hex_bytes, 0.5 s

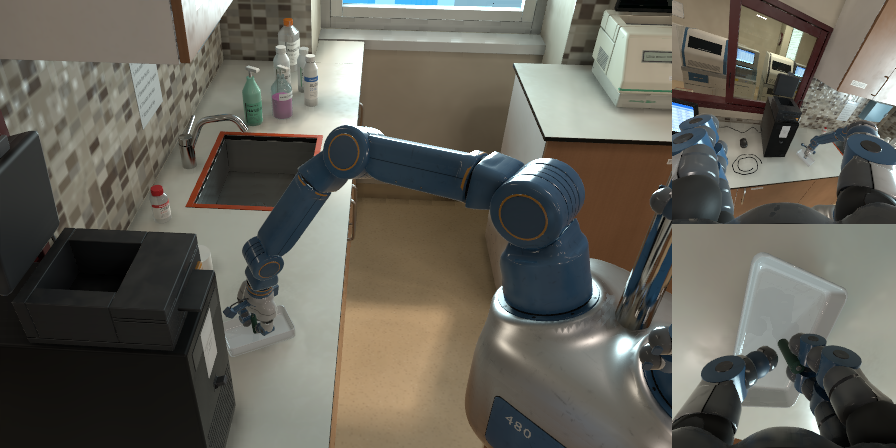R -180 1015 974, -15 98 12, -62 -19 76, 8, tips 0 -17 115, 16 14 119, -16 13 118. L 280 329 372, -94 7 34, 29 -34 89, 115, tips 0 72 116, 15 -71 117, -15 -71 117. Camera 1064, 0 60 80, 100 0 0

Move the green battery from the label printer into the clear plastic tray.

803800805800800800C8D8007EE80080380D7EF7FD83A802800800800800800800000800800800800800800800800800
